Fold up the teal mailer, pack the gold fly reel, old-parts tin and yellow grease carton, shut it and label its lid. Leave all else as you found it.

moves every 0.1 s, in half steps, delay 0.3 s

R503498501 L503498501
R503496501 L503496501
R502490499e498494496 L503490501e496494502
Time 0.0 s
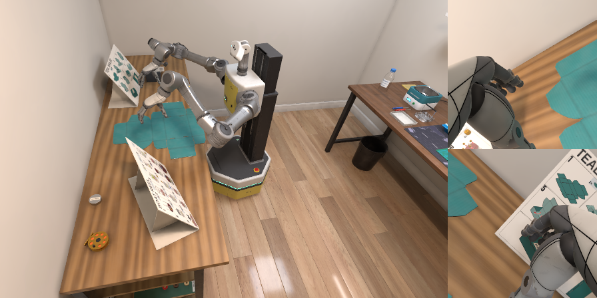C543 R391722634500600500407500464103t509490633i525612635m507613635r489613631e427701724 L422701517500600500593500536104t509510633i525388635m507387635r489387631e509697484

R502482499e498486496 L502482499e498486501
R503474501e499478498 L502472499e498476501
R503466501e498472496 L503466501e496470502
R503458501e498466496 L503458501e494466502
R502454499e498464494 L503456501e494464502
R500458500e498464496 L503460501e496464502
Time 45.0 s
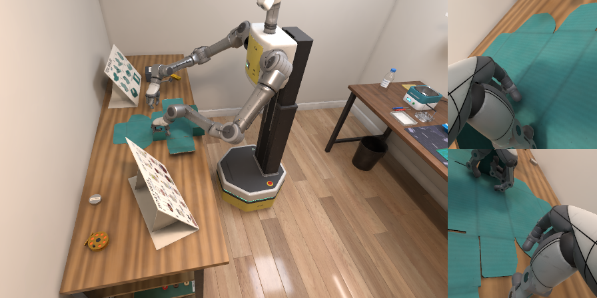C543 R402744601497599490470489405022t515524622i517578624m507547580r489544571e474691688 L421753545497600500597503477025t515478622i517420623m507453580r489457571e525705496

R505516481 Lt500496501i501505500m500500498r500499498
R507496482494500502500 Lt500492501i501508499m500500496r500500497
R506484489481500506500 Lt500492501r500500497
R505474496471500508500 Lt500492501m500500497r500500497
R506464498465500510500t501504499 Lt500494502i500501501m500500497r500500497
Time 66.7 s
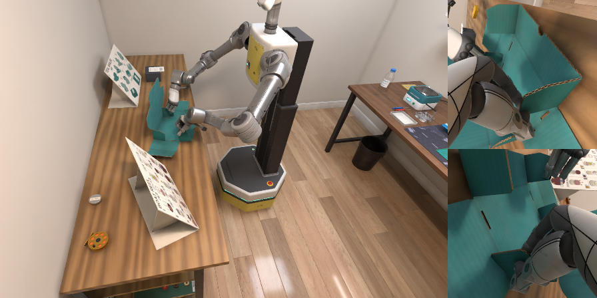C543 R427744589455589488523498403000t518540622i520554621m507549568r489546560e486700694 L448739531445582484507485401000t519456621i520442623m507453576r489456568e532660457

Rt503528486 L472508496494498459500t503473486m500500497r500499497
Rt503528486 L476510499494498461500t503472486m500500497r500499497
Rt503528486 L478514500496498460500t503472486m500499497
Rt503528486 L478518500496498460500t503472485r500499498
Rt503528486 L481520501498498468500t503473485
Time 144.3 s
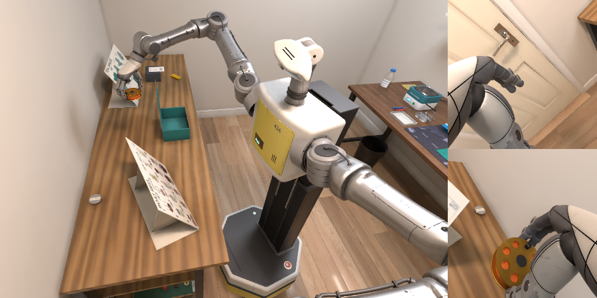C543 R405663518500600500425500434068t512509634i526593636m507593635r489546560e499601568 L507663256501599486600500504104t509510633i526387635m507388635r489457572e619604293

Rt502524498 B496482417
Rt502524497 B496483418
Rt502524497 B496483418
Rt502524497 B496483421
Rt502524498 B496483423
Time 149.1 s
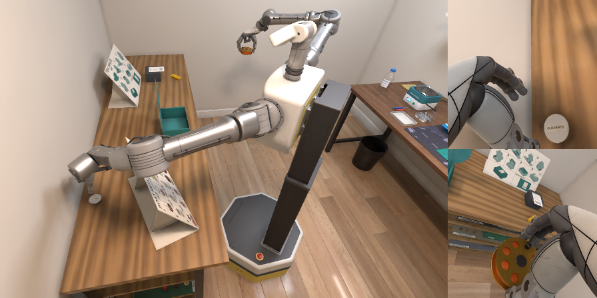C543 R547663656500600500403500522068t512509634i526593636m507593635r489546560e646601607 L368726424489599492559500419068t512491634i525407636m507407635r489457571e456630378

Rt503524497
Rt503524498 L500498500
Rt503524498
Rt503524498
Rt503524498
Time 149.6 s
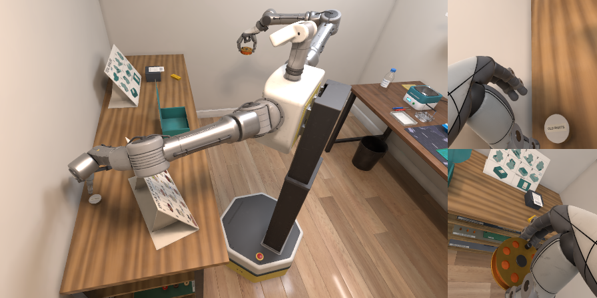C543 R547663656500600500403500522068t512509634i526593636m507593635r489546560e646601607 L368725424489599492559500419068t512491634i525407636m507407635r489457571e456630378

Rt503524498
Rt503524498i498488499 L502502499
Rt503524498 L501528497
Rt503524497m500489498 L500558496
Rt503525497 L503570497
Rt503525497 L503566497
Rt503524498 L503558497
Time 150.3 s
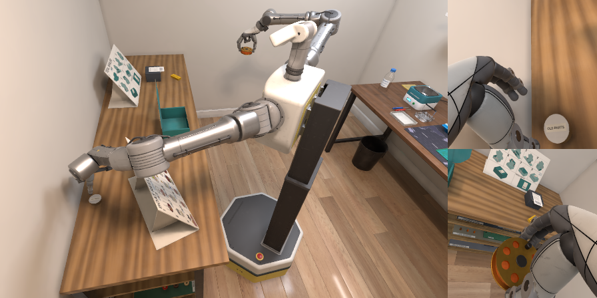C543 R547663656500600500403500522068t512509634i525593635m507593635r489546560e646601607 L368728423489599492559500419068t512491634i525407636m507407635r489457571e456632378

Rt503524498 L504552498
Rt503524498 L502542499
Rt502524498 L500532500
Rt502524498 L502518499
Rt502524498
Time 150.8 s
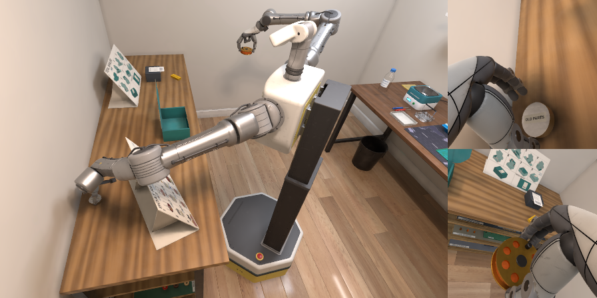C543 R547663656500600500403500522068t512509634i525594635m507593635r489546560e646601607 L368745423489599492559500419068t512491634i525407636m507407635r489457571e454645382

Rt502524498
Rt502524497
Rt502524497 Lt500499500m500501500
Rt502524498 Lt501495500i500504500m500505500
Rt502524498
Rt502524498 Lt501496500i500504500m500505500
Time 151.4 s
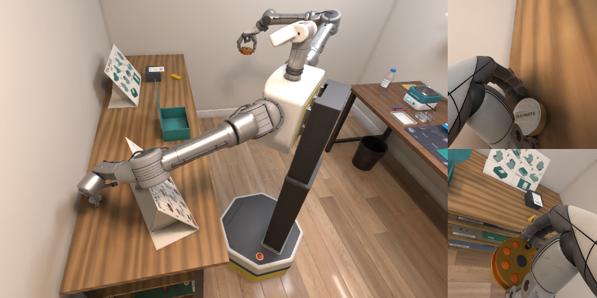C543 R547663656500600500403500522068t512509634i525593635m507593635r489546560e646601607 L368750423489599492559500419068t512491634i525407636m507407635r489457571e454649383

Rt502524498 Lt501496500i500504500m500505500
Rt502524498 Lt501496500i500505500m500505500
Rt502524498 Lt501496500i500505500m500505500
Rt502524497 Lt501496500i500505500m500505500
Rt502524497 Lt501496500i500506500m500505500
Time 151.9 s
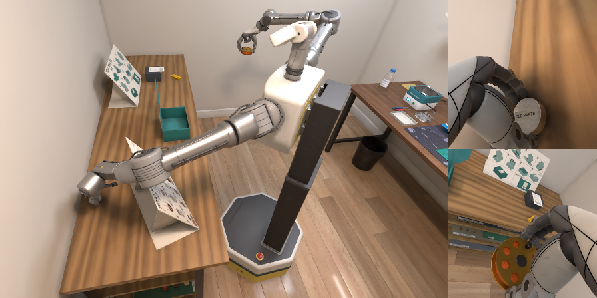C543 R547663656500600500403500522068t512509634i525593635m507593635r489546560e646601607 L368750423489599492559500419055t513485634i525413636m507414635r489457571e454649383

Rt502524498 Lt500501500i500506500m501500500
Rt502524498 Lt500496499i500502499m500501499
Rt502524498 Lt501489499i500503499m500504499r500499497
Rt502524498 Lt501483498i499505499m500507499r500500497
Rt502524498 Lt501485498i499506499m500506499r500500497
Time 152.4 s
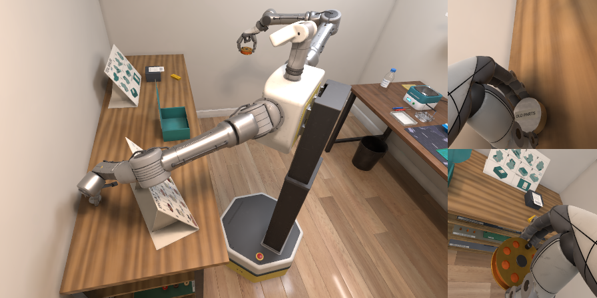C543 R547663656500600500403500522068t512509634i525593635m507593635r489546560e646601607 L368750423489599492559500419049t513484634i526419636m507419635r489457571e454649383

Rt502524498 L502498499t501485498i499508499m500508498r500500497
Rt502524497 L502492499t501485498r500500497e496492506
Rt502524497 L502482499t501485498r500500497
Rt502524498 L500462500t501485497r500499497
Rt502524498 L502446499t501485497r500499497
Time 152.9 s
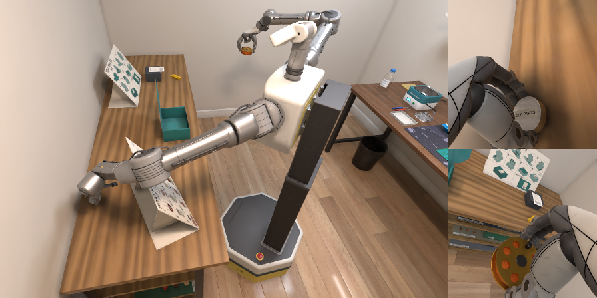C543 R547663656500600500403500522068t512509634i525593635m507593635r489546560e646601607 L368750423489599492559500419046t513481634i526419635m507420635r489457567e454649383

Rt502524498 L503428501t501485497r500499497
Rt502524498 L504416498t501485498
Rt502524498e495502504 L502402499t501485498r500499498e510438483
Rt502524498 L502394499t501485498e515434483
Rt502524498 L502390499t501485498r500498499
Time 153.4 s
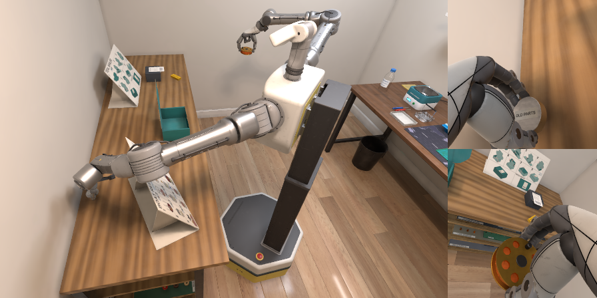C543 R547663656500600500403500522068t512509634i525593635m507593635r489546560e646601607 L368736423489599492559500419045t513481634i526419635m507420635r489455562e455639380

Rt502524497 L502390499t501485498
Rt502524497 L502390499t501485498
Rt502524498 L502392499t501485497
Rt502524498 L506392498t501485497
Rt502524498 L508390499t501485497e518458490
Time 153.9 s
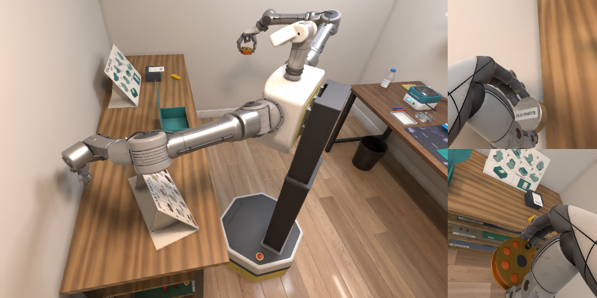C543 R547663656500600500403500522068t512509634i525593635m507593635r489546560e646601607 L368708423489599492559500419045t513481634i526419635m507420635r489453560e460623374

Rt502524498 L517392499t501485498
Rt502524498 L530398498t501485498
Rt502524498i499488500 L550412494500498500500t501485498
Rt501524498 L567426494500496500500t501485498
Rt501524497 L583444491t501485498
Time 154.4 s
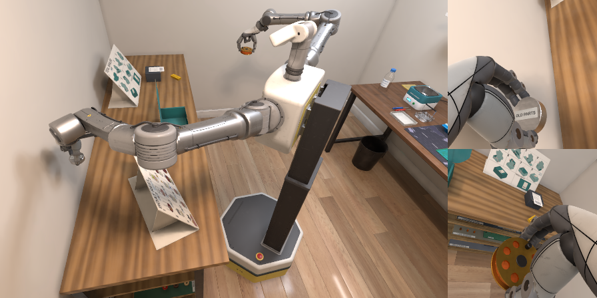C543 R547663656500600500403500522068t512509634i525593635m507593635r489546560e646601607 L370679423489599492559500419045t513481634i526419635m507420635r489453560e466611369

Rt501524497 L592460492501498497500t501485498
Rt501524497 L563480495501498497500t501485497
Rt501524497 L524494496t501485497
Rt501524497 L502502499t501485497
Rt501524497 Lt501485498
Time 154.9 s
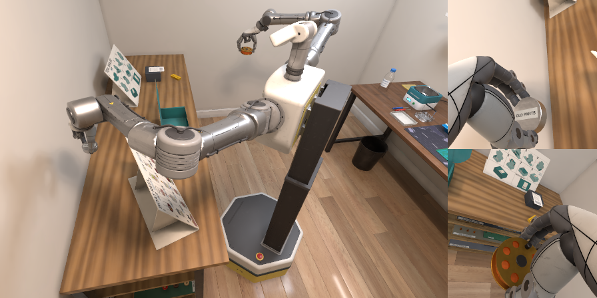C543 R547662656500600500403500522068t512509634i526594636m507593635r489546560e646601607 L390662421488599491561500421045t513481634i526419635m507420635r489453560e482605357

Rt501524497i499487499 Lt501485498
Rt501524497 Lt501485498
Rt501524497 L506496498t501485498
Rt501524498 L506496498t501485498
Rt501524498 Lt501485498
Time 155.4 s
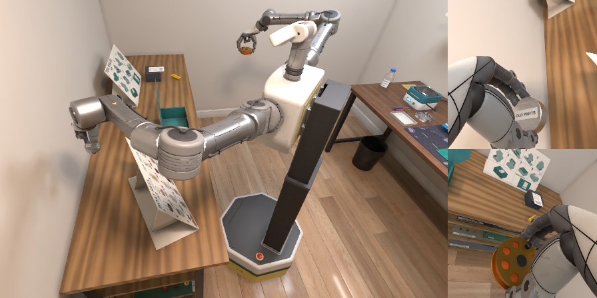C543 R547663656500600500403500522068t512509634i526593635m507593635r489546560e646601607 L391663421489599492561500421045t513481634i526419635m507420635r489453560e483604356

Rt501524498 Lt501485497
Rt501524498 Lt501485497
Rt501525498 Lt501485497
R501498497t502525498 Lt501485498
R494506496500498500500t502525498 Lt501485498
R480520489500494500500t502524498 Lt501485498
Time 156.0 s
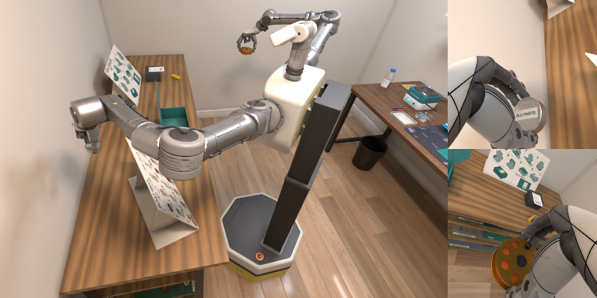C543 R547663656500600500403500522068t512508634i526593635m507593635r489546560e646601607 L391662421489599492561500421045t513481634i526419635m507420635r489453560e484604356

R466534482500490500500t502524498 Lt501485498
R454548474500488500500t502524498 Lt501485498
R443558468500486500500t502525498 Lt501485498
R436564462501484502500t502525498 Lt501485497
R433572454501482502500t502524498e446540538 Lt501485497
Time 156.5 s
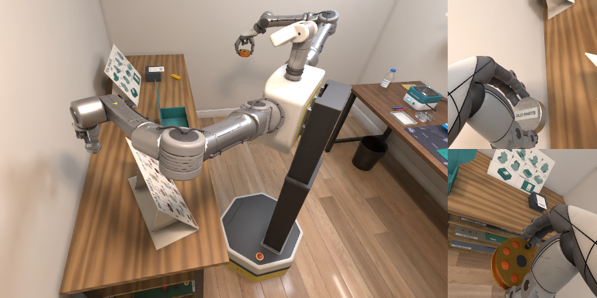C543 R542667654500600500402500518068t512508634i526593635m507593635r489546560e643602610 L391662421489599492561500421045t513481634i526419635m507420635r489453560e484604356

R427578444500482500500t502524498e445560540 Lt501485497
R420584434500484500500t502524498e437576542 Lt501485498
R414584425501486502500t502524498e436594538 Lt501485498
R413578417501486502500t502525498e435608532 Lt501485498
R418574409501490502500t502524498e434622524 Lt501485498e496502502
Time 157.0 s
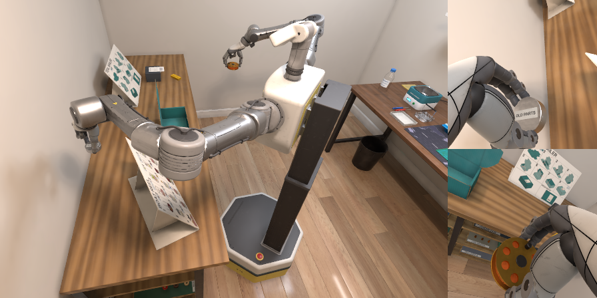C543 R524686643501600500400501503068t512509634i526593635m507593635r489546560e630612619 L391662421489599492561500421045t513481634i526419635m507420635r489453560e484604356

R421564405501494502500t502524498e431628512 Lt501485498
R426558401t502524497e435634499 Lt501485498
R431548399501502502500t502525498e429636486 Lt501485497
R435540397501506502500t502524498e428634474 Lt501485497
R439532397501508502500t502524498e425628462 Lt501485497
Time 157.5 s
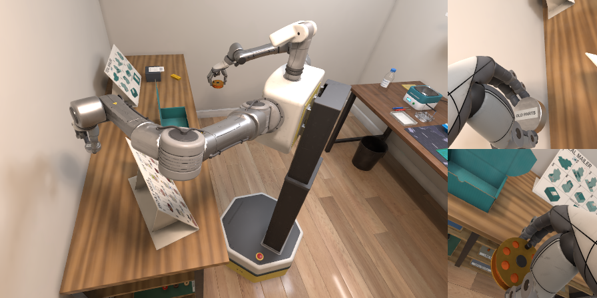C543 R501708620501600500400501492068t512508634i526593635m507593635r489546560e612642627 L391662421489599492561500421045t513481634i526419635m507420635r489453560e484604356

R446524397501512502500t502524498e423622450 Lt501485498
R454516396501516502500t502524498e422614439 Lt500485498
R460506400501518502500t502524498e424602432 Lt500485498
R467500406500520500500t502524498e425592425 Lt501485498
R472494414502524499500t502524498e427580420 Lt501485498
